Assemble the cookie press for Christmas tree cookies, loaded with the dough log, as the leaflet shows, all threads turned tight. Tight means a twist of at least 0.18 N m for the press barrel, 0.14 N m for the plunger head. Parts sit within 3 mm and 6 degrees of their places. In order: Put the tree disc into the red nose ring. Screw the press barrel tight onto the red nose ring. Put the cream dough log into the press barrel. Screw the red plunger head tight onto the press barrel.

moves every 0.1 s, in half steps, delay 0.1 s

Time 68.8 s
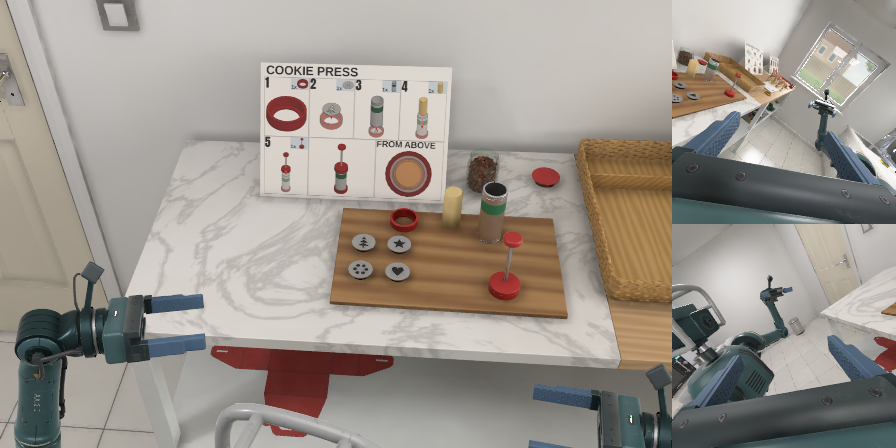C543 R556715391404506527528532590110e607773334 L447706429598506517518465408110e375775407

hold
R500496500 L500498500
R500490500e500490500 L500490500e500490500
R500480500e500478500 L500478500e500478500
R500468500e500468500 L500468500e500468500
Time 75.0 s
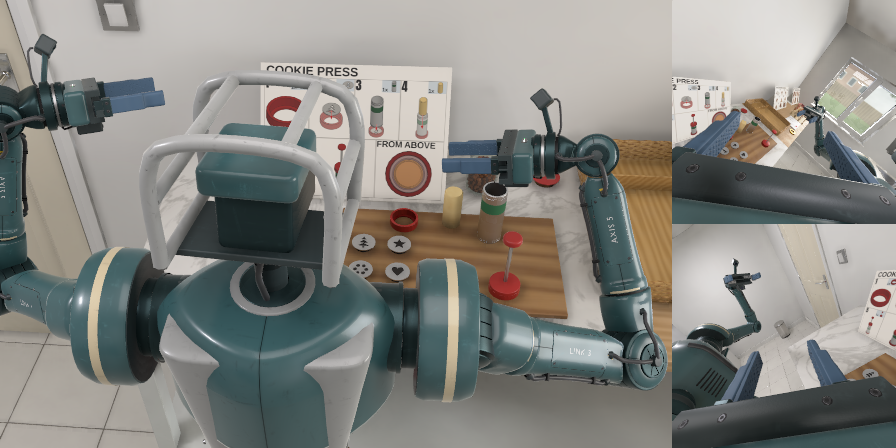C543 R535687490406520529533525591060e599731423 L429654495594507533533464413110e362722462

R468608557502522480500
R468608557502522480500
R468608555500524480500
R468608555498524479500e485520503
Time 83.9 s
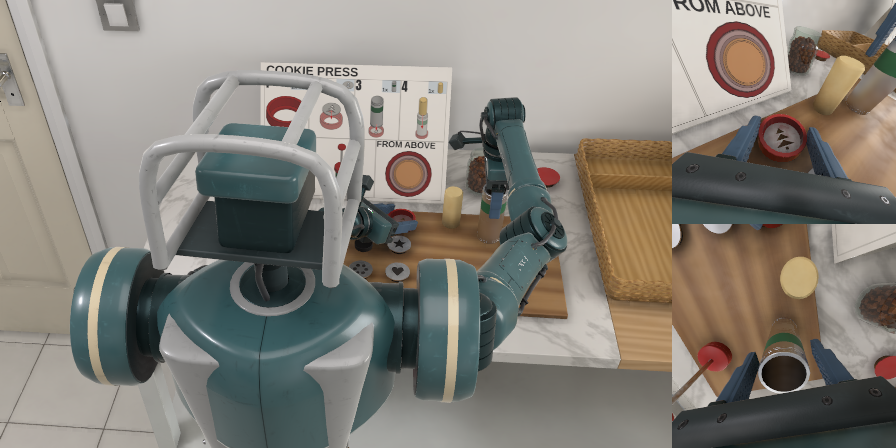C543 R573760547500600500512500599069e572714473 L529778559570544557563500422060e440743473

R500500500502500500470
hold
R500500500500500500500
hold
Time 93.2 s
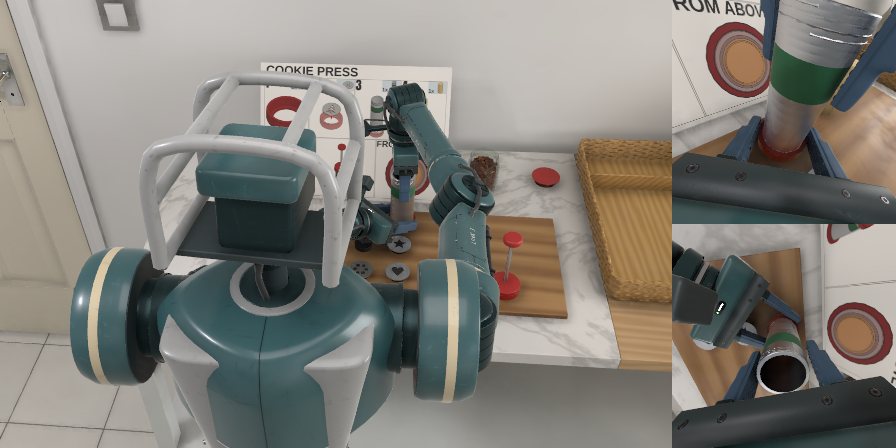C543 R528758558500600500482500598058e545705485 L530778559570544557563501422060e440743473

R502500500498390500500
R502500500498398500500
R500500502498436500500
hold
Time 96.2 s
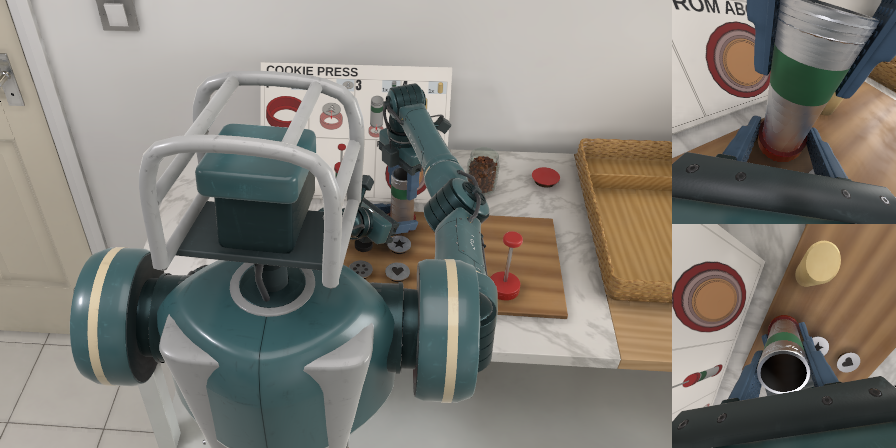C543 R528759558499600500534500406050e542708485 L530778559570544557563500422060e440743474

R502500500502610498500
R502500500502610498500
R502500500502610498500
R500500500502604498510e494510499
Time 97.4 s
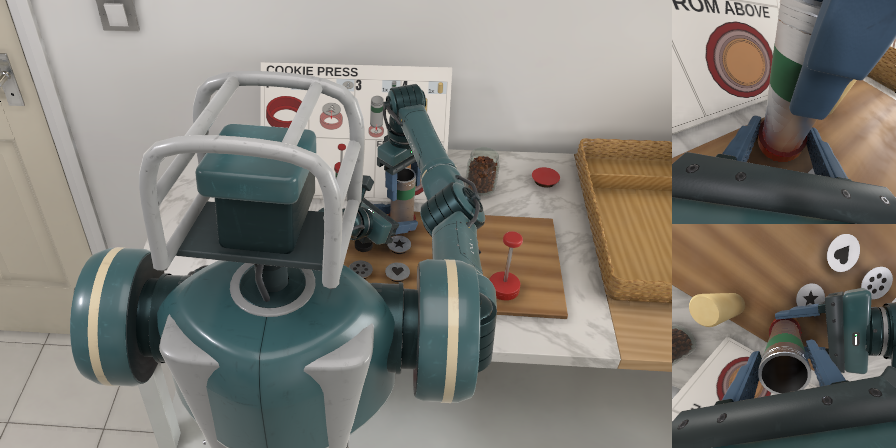C543 R528759558500600499423499436059e541710485 L530778559570544557563500422060e440743473

R497498504498410500500
R499498504498394500500
R500500500498392500500
R500500500498392500500
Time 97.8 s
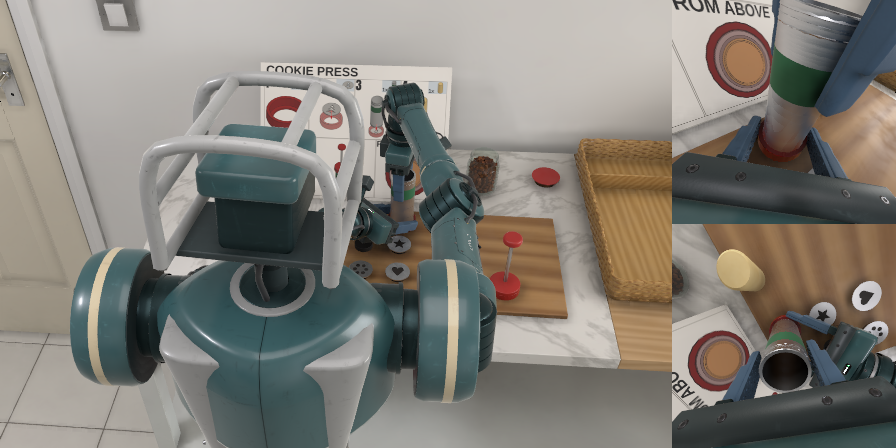C543 R527759558500600499487499401059e541708485 L530778559570544557563500422060e440743473

R500502500498394502500
R500500500498394502500
R500500500498392500500
R500500502498392500500
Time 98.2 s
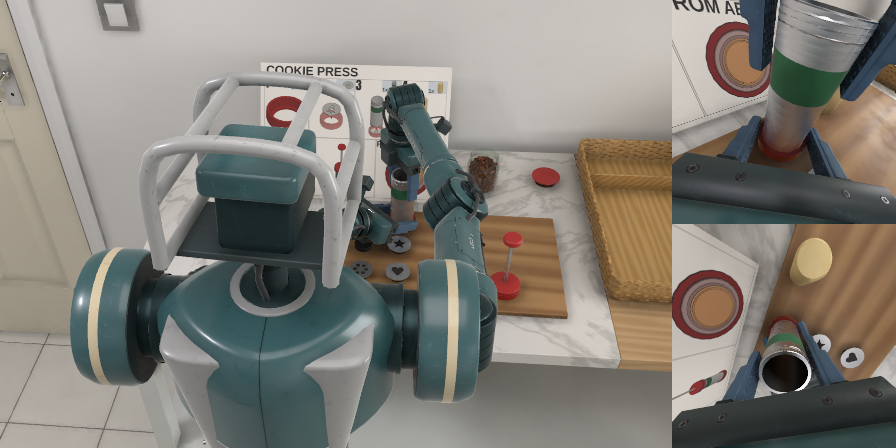C543 R528759558500600499563499422059e543707485 L530778559570544557563500422060e440743473

R500500502498394502500
R500500500498394502500
R502500500498392500500
R502500500498392500500e498502502
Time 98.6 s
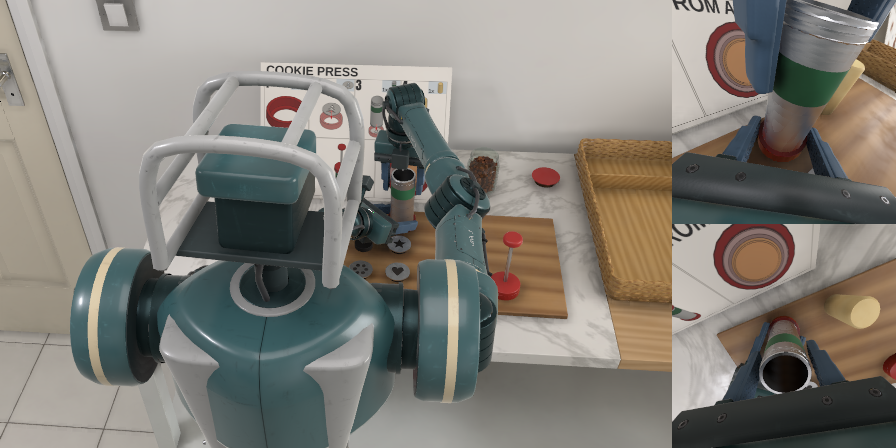C543 R528759558500600500600500492059e543706485 L530778559570544557563500422060e440743473

R500500500498394500500
R500502500498394500500
R502502500496394499500
R500500500496392501500
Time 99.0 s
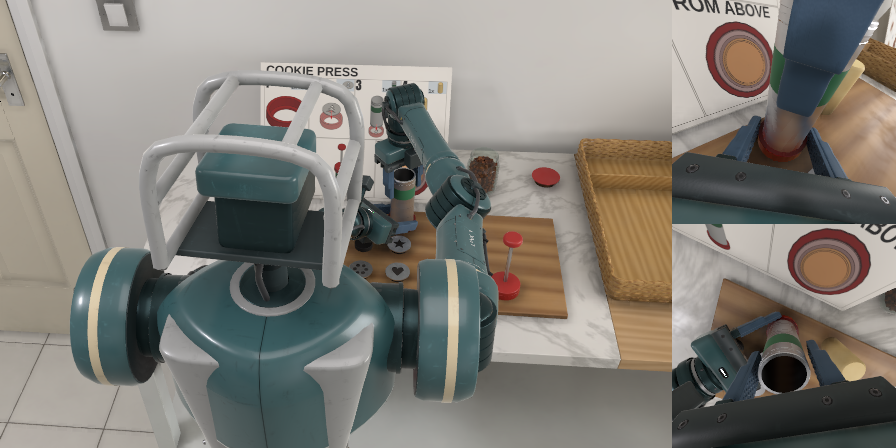C543 R528759558501600499575500566059e543706485 L530778559570544557563500422060e440743473

R498500502498392502500
R502500502498394502500
R500500500498394500500
R500500500498392500500
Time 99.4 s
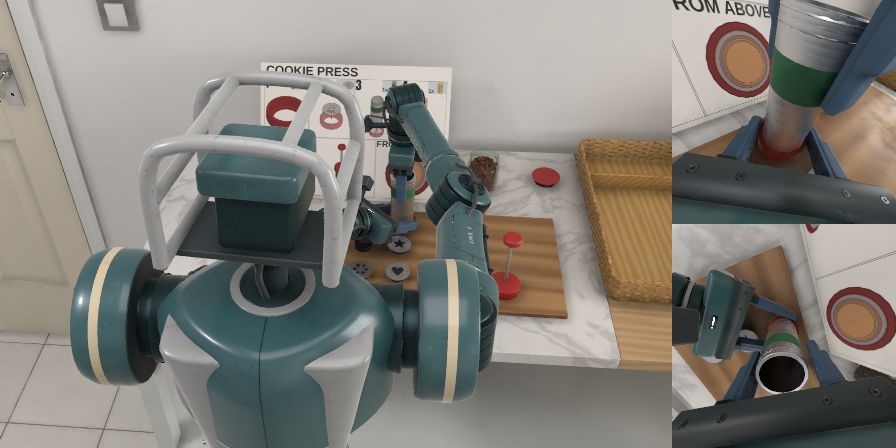C543 R527759558500600500503500600059e544705485 L530778559570544557563500422060e440743473

R502502500498392502500
R500500500498394502500
R500500500498394500500
R500500500496392499500
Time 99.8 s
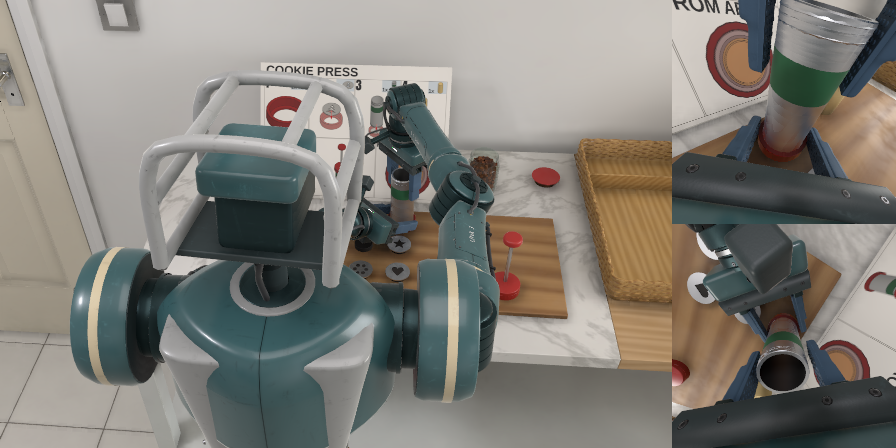C543 R528759558500600500429500571059e545704485 L530778559570544557563500422060e440743473

R500500500496400499500
R498500500498438500500
R500500500500478500500
hold
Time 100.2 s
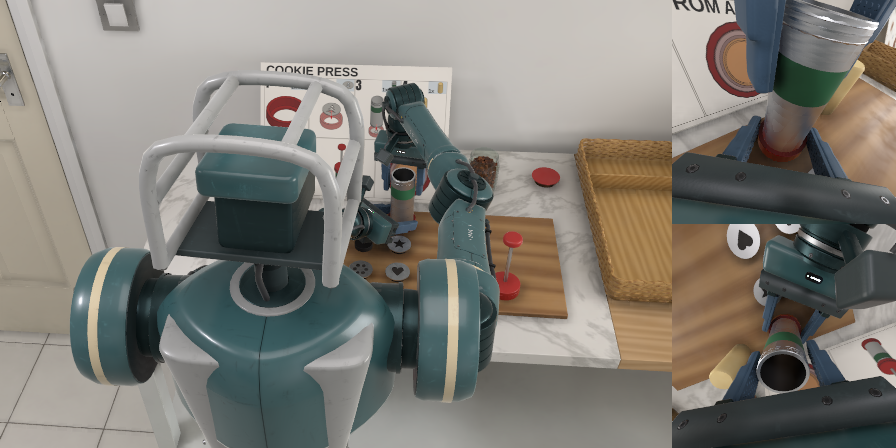C543 R528759558501600499405501530059e544703486 L530778559570544557563500422060e440743473

R500500502500502500480
hold
R500500500
R502500500500500500500
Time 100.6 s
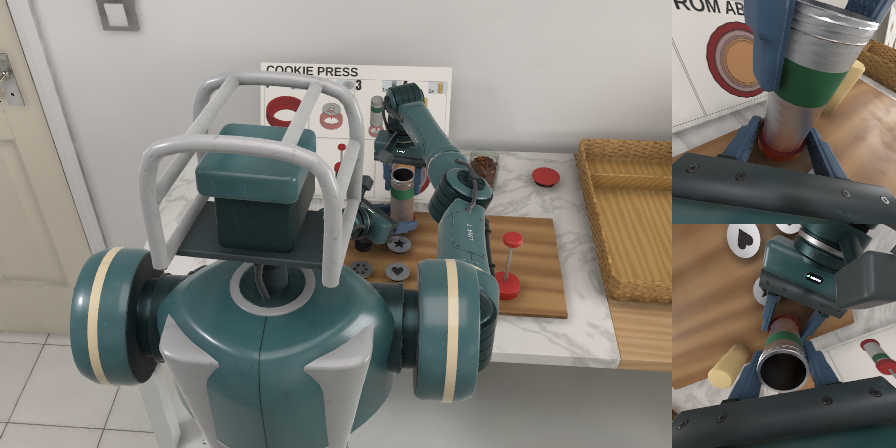C543 R527759558500600500405500530050e544703486 L529778559570544557563500423060e440743473

R504502501500508500500
R502502500500544498500
R502502500500584498500e494506499
R500502500500602498500
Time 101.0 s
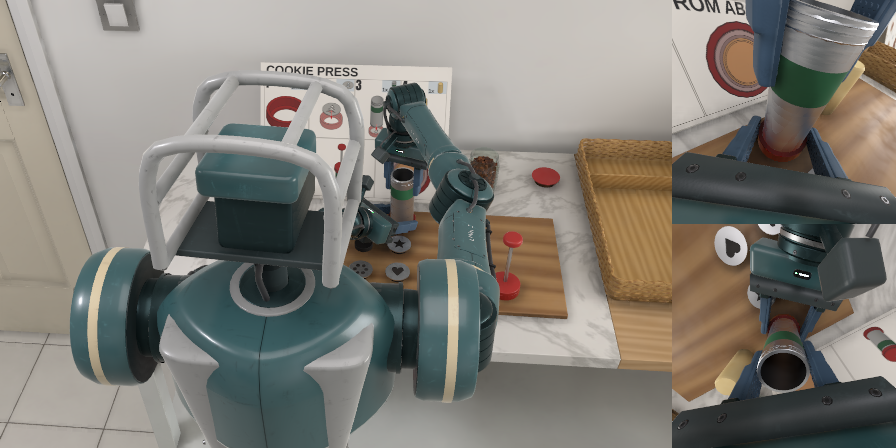C543 R527759558499600499420500560050e544704486 L530778559570544557563500422060e440743474

R500502500502606498500
R500502500502606498500
R500502500502606498500
R500502502502606498500
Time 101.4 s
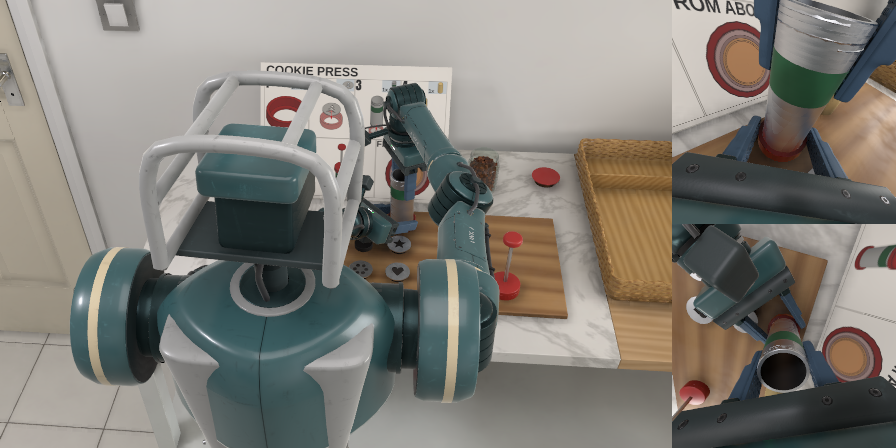C543 R528759558500600499487501599050e544705485 L529778559570544557563500423060e440743474

R500502502502606498500
R500502502502606498500
R499502504504606499500e496510501
R499502504505606497500
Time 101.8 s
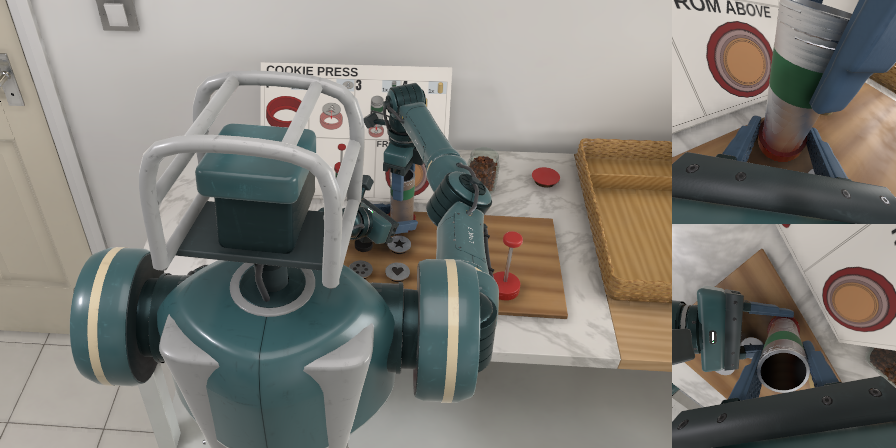C543 R528759558499600498562502578050e543705485 L529778559570544557563500423060e440743474

R499502504505606497500
R501502504504606499500
R501502504504606499500
R501502504505606497500
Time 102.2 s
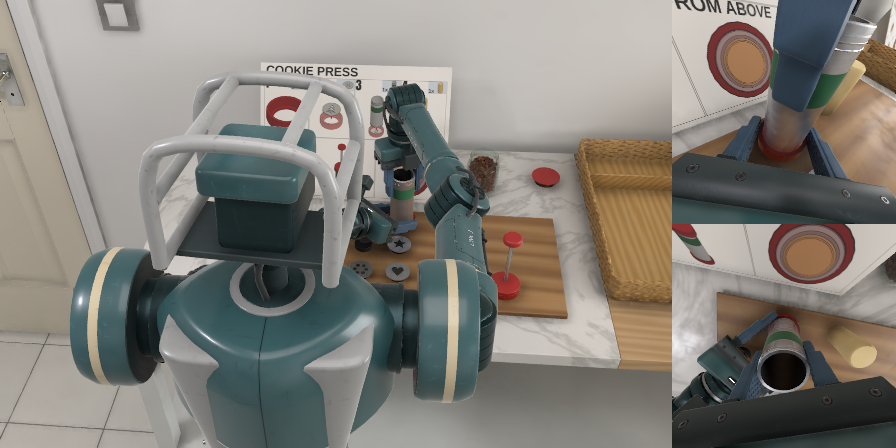C543 R527759558499600498600501509050e543706485 L529778559570544557563500423060e440743474

R501502504505604497500 L500502498500500500500
R503502505503590496500
R503502505503570496500
R504502503503554496500
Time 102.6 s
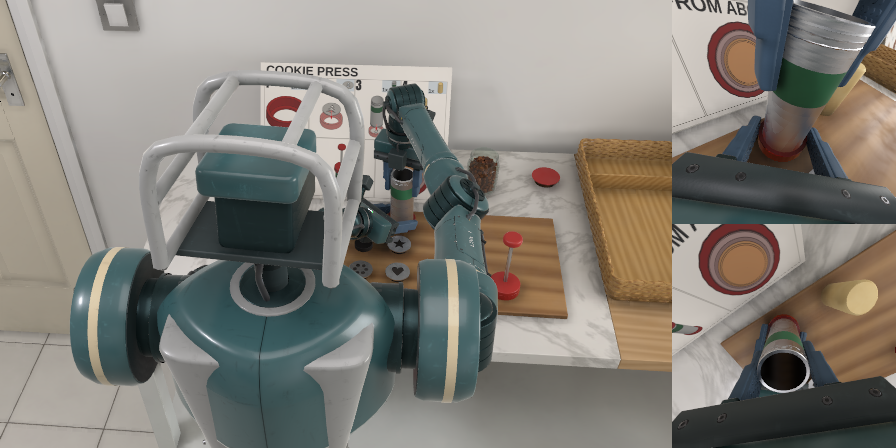C543 R527759558499600499584500446049e542707485 L529778559570543557563499423060e440743474

R504502503502542498500
R502500502500524498500
R500500500 L502500500
hold
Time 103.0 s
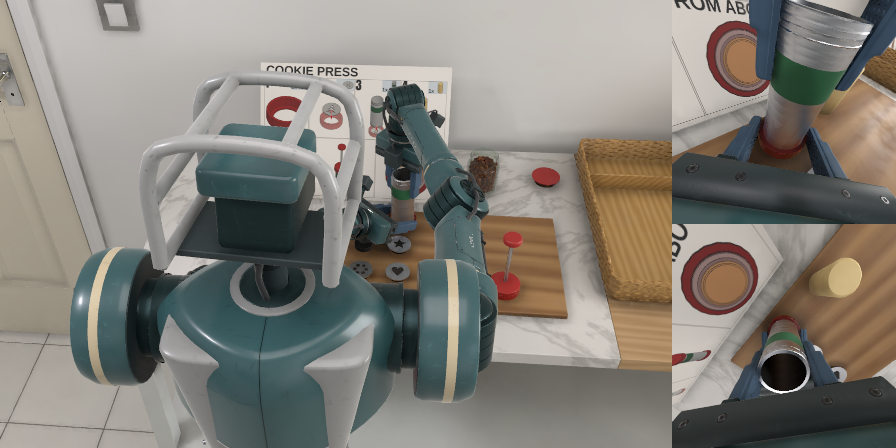C543 R528759558500600499573500431049e542707485 L529778559570544556563499422059e440743474

R500500500500502500500
hold
hold
R500500500500502500519
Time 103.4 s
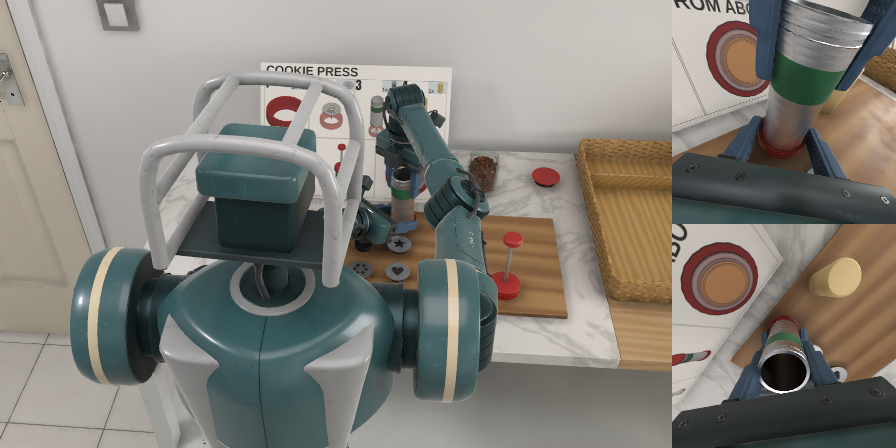C543 R528759558500600500573500431049e543707485 L529778559570544556563499422059e440743474

hold
hold
hold
hold
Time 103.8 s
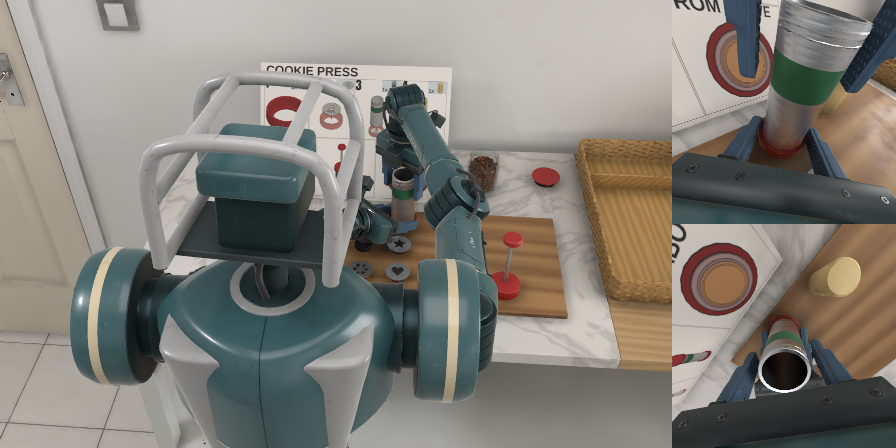C543 R528759558500600500572500431068e543707485 L530778559570544557563500423059e440743473

R500488500
R500472500
R502446500
R507430497500500498500
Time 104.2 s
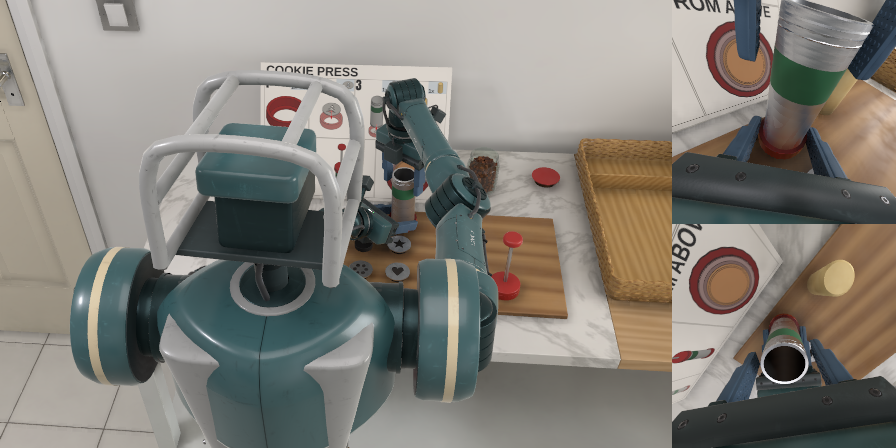C543 R528753558500600500572500431068e544704486 L530778559570544557563500423059e440743473

R522444492510490492500e538508496
R537472487518478483485e568536480
R551490482525470481500
R556496477529466480500
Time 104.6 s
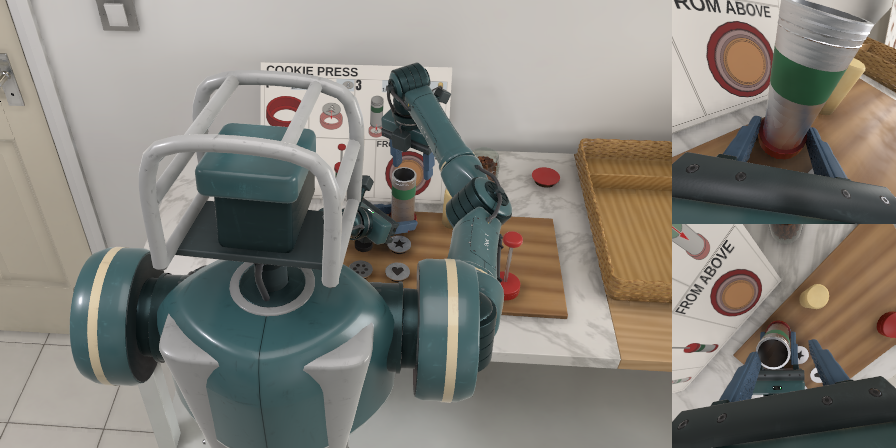C543 R535744556510599513581500442055e557709482 L529778559570544557563500423059e440743473

R560500476533464480500
R560500478534462483500
R558500477536462485500
R554500479537462489500
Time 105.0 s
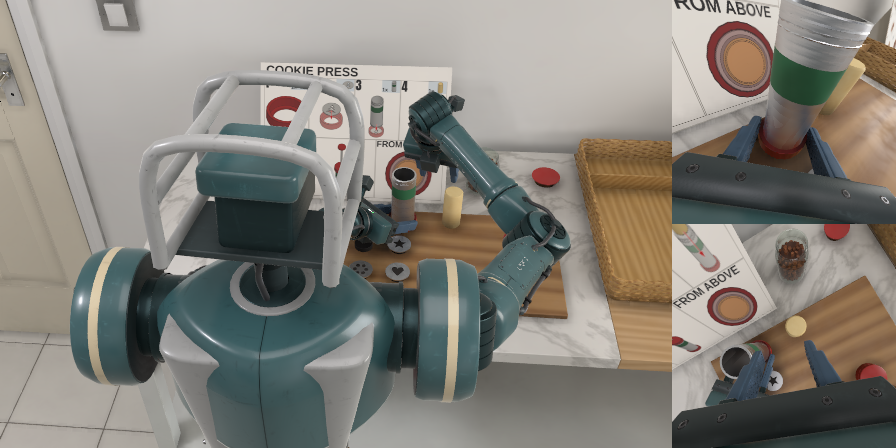C543 R549743551516589542594499466053e579716467 L529778559570544557563500423059e440743473

R542510484539462492500
R529524490540464494500
R513536497535466497500
R502540502533470499500
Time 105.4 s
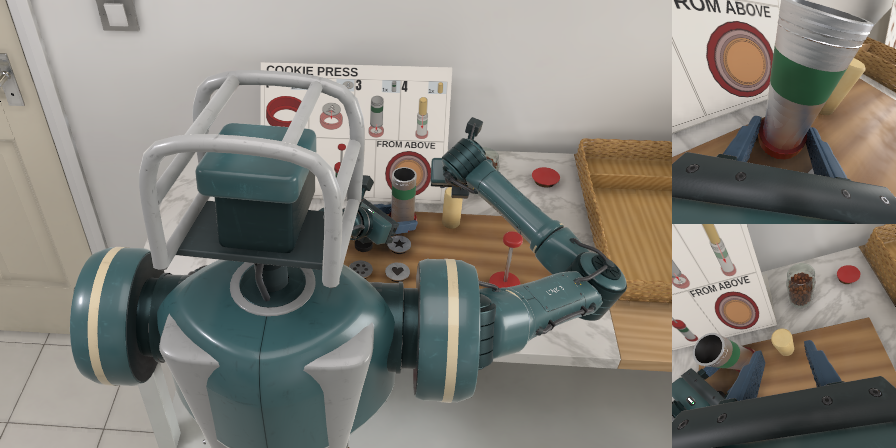C543 R556748548506572569600500492053e593721449 L529778559570544557563500423059e440743473

R495536503526476501500
R496524501516484501500
R498512502508492500500
hold
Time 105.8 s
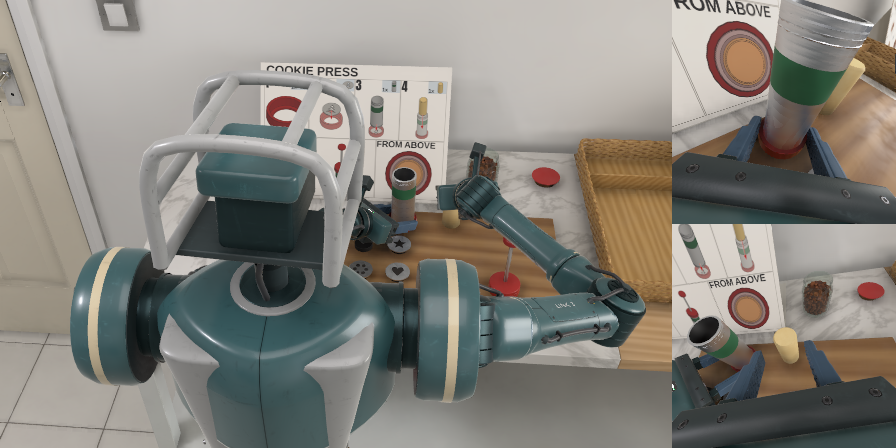C543 R555753549496561579600499505053e596723442 L529778559570544557563500423059e440743473

R500502500
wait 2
R501502504
R501506513
R501514525500500502500
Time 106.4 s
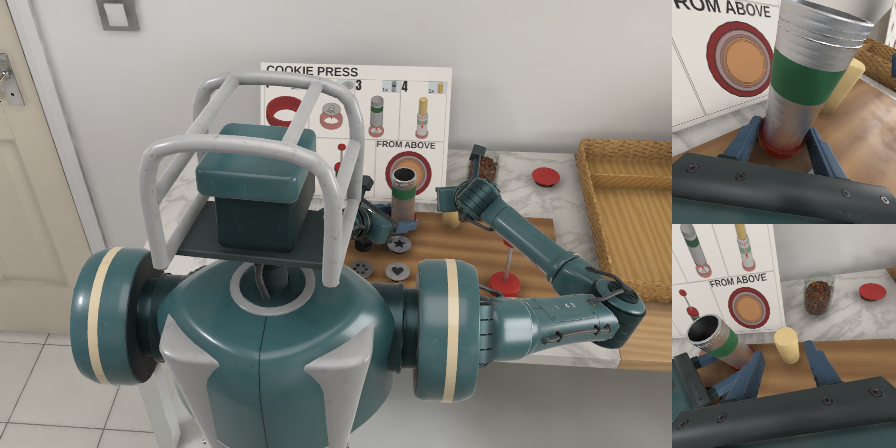C543 R555754549497561579600499505053e596723442 L529778559570544557563500423059e440743473

R500524537500500502497
R498528538
R497524532
R499516524502500500497
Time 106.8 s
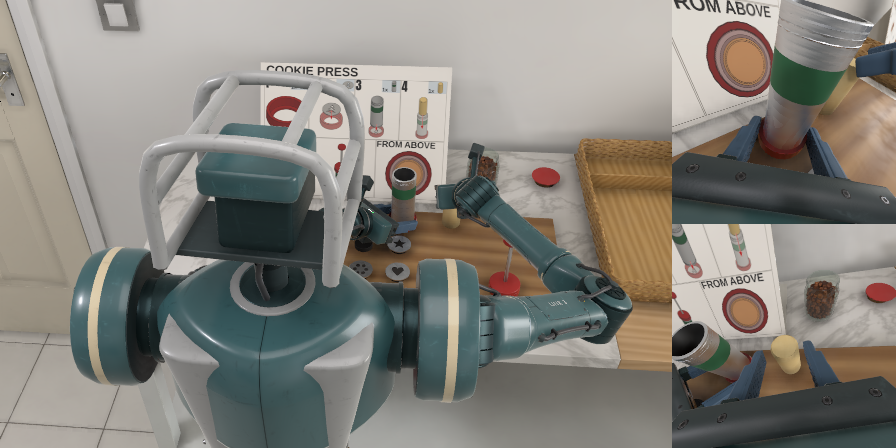C543 R555759557496562579600500505050e591726447 L529778559570544557563500423059e440743473

R499510516
R498506508500500500497
hold
R500500500500500500497
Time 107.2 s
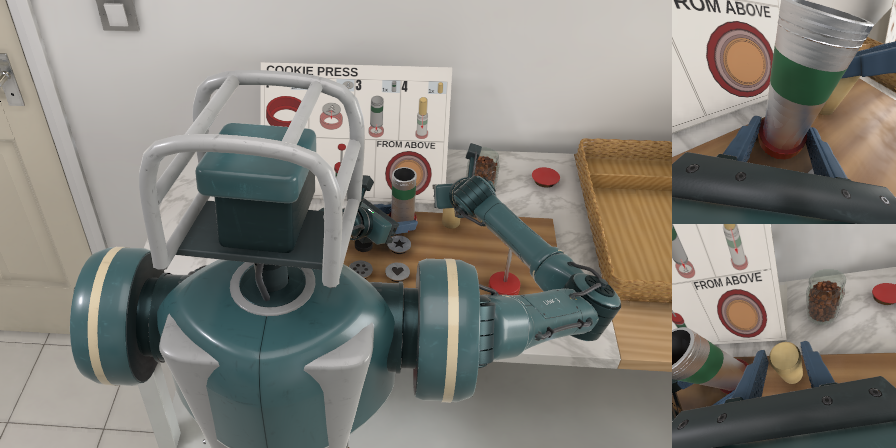C543 R555761560496561579600500505044e590727449 L529778559570544557563500423059e440743473

hold
R500500500500500500497
hold
R500500500500500500497
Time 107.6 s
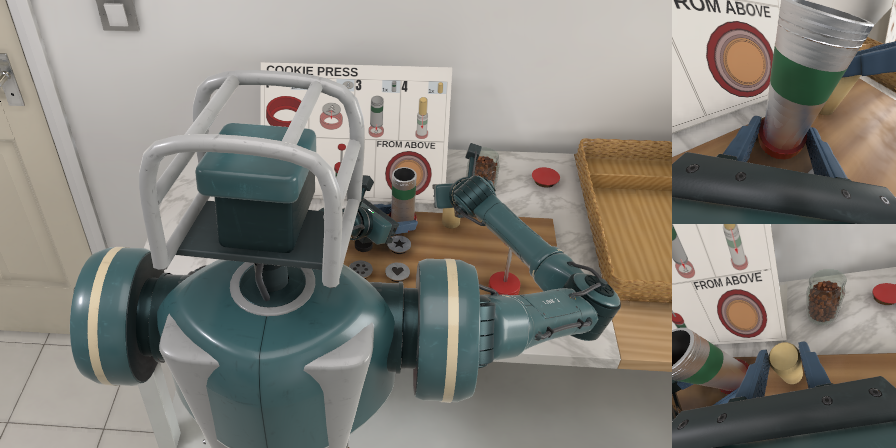C543 R555761560496561579600500505039e590727449 L529778559570544557563500423059e440743473

hold
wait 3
R500500500500500500497
R500500500500500500496
R500500500500500500508
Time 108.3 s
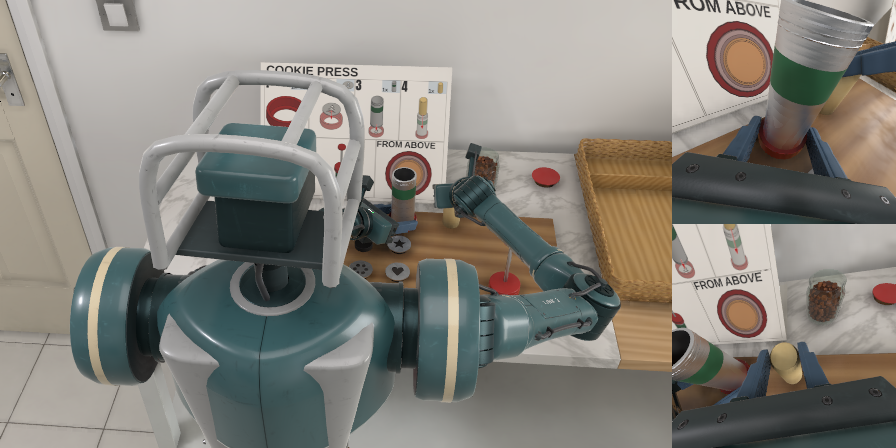C543 R555761560496561579600501505035e590727449 L529778559570544557563500423059e440743473

hold
hold
R500500500500500500508
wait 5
R500488498
R498476498500498498500
R493454492500492498500
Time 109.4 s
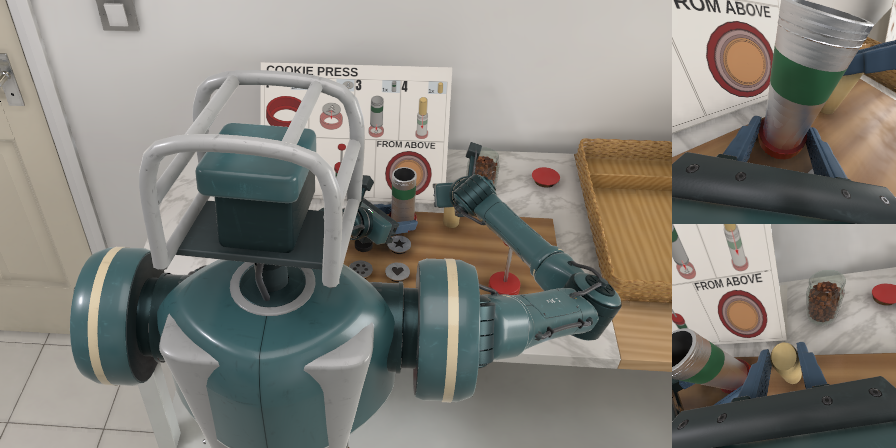C543 R555758559496561579600500506034e590726449 L529778559570544557563500423059e440743473

R485438483500484500500
R472426470500474500500
R460424457500464500500
R455422452500458500500
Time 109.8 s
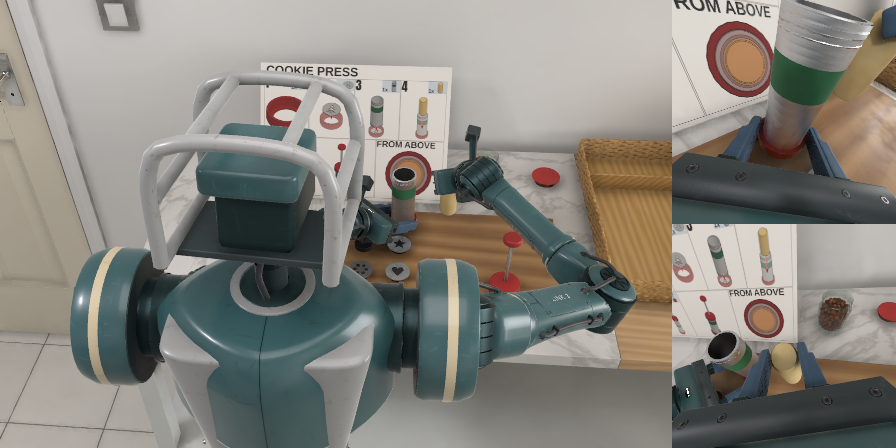C543 R549743553481561577597499524034e596719446 L529778559570544557563500423059e440743473

R455422452500456502500
R460428457498462502500
R467438462500468500500
R475458474500476500500
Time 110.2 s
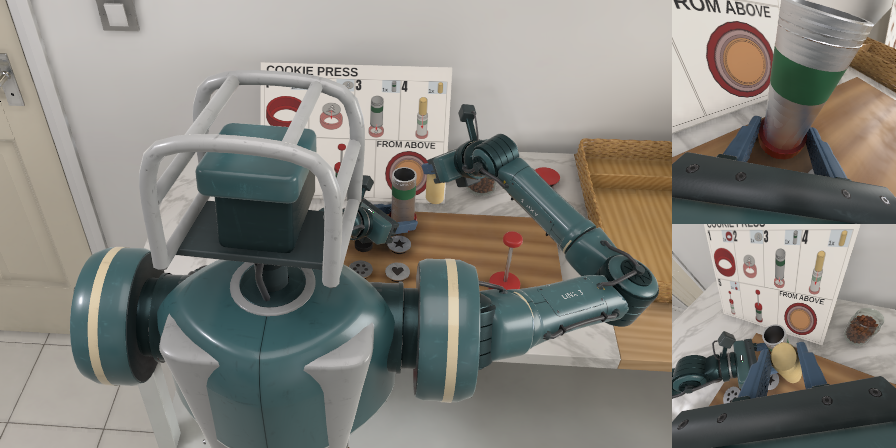C543 R540728544460561568586500551034e600712444 L529778559570544557563500423059e440743473

R485474485500486500500
R493488492500494500500
hold
hold
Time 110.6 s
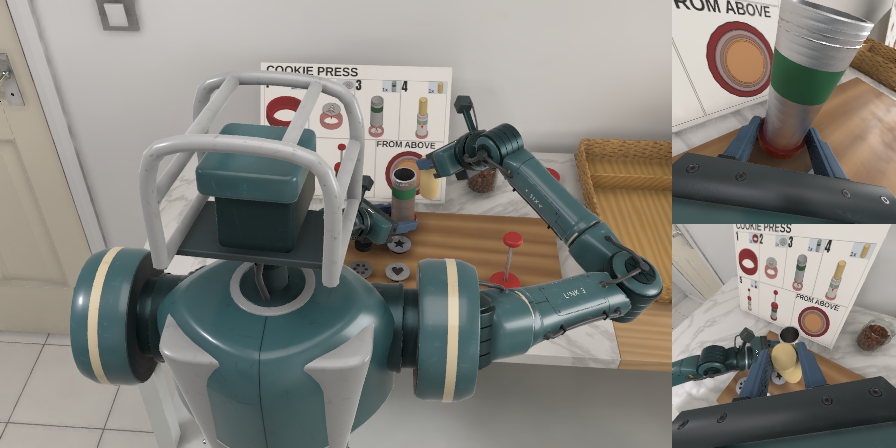C543 R538725541456561565583500556034e600711444 L529778559570544557563500423059e440743473

hold
R493500513
R484502525
R472504547
R462506564
